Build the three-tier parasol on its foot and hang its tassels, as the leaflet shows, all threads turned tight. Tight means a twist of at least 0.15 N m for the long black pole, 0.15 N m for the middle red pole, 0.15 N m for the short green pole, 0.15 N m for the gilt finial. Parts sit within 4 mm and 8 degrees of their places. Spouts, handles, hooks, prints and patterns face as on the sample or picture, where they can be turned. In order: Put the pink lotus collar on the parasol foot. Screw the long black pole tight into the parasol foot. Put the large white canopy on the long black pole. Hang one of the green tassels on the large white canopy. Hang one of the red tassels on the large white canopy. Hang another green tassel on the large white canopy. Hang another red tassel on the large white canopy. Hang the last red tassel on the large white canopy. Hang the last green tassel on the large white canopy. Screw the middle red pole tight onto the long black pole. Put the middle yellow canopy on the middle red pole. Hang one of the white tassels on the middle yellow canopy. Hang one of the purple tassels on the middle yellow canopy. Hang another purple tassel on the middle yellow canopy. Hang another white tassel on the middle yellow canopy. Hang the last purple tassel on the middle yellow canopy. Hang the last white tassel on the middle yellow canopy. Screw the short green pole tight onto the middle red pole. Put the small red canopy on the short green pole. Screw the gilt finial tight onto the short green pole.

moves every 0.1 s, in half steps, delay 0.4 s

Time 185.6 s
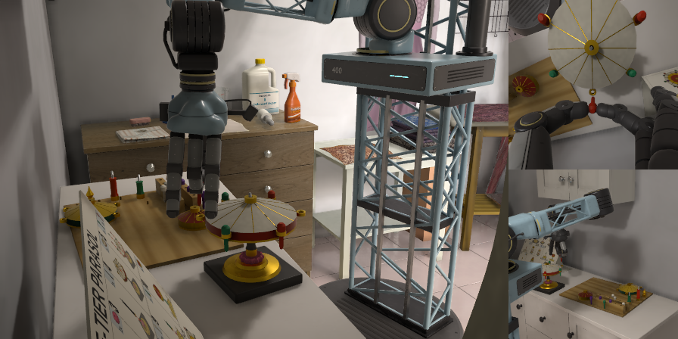C517 R473575460497600501502501400010t500481657i530605671m500515660r470606671e467483573

hold
hold
hold
R498506504499498497500
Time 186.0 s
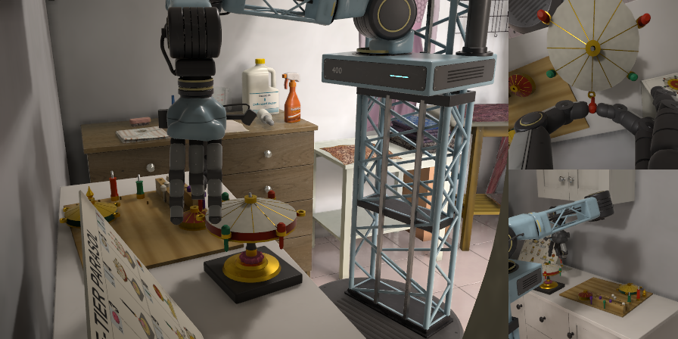C517 R473577460498600500505500400010t500481657i530605671m500515660r470606671e467486573

R497512505
R497520505
R501524503501500498500
R502530501e498522495
R500534500e498524495
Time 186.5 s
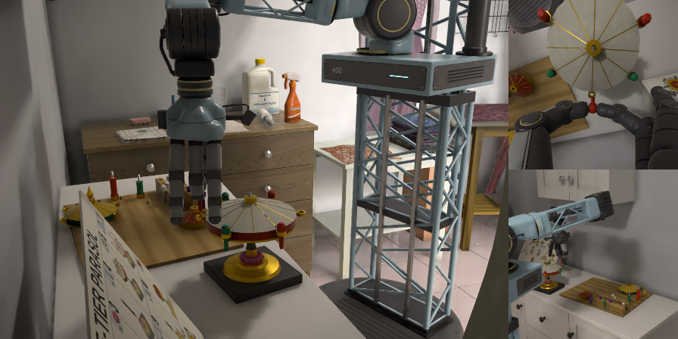C517 R473578461499600500505500400010t500481657i530605671m500515660r470606671e467486574

R500532500e498520499
R503526499e499514497
R503514499
hold
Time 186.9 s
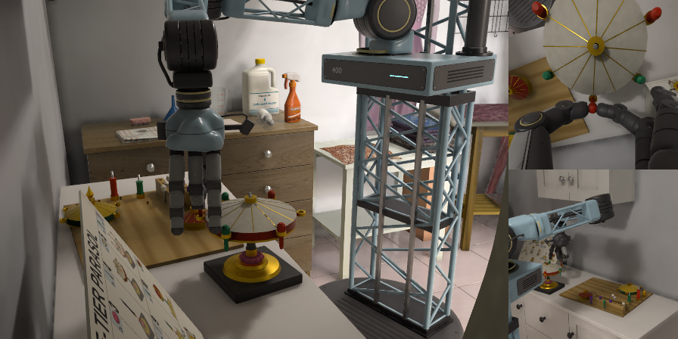C517 R472584461500600501505501400010t500481657i530605671m500515660r470606671e466490573

hold
R500500500
hold
hold
